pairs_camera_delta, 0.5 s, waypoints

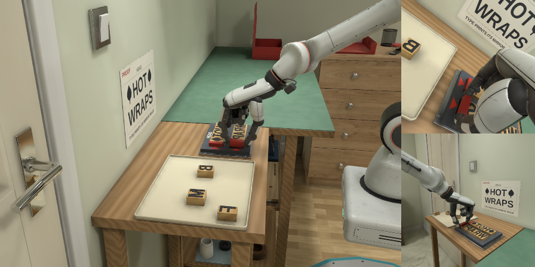R 108 17 1166, -9 91 41, -98 -16 15, 21, tips 22 38 177, 21 95 178, 9 64 89, -15 61 79, -31 60 72. Base. Camera 1320, -1 -92 -39

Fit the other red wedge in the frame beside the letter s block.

position x=+4 y=+3 z=+0 rotation rx=-0.4 ry=+1.0 rz=-2.2 grip=-16 thumb thumb_x=-1 thumb_y=+7 thumb_z=-1 index index_x=+1 index_y=-8 index_z=-2 middle middle_x=+0 middle_y=-1 middle_z=+0 ring ring_x=+0 ring_y=+1 ring_z=+0 little little_x=+1 little_y=+0 little_z=+0 | base forward=+0 left=+0 turn_left=+0.0
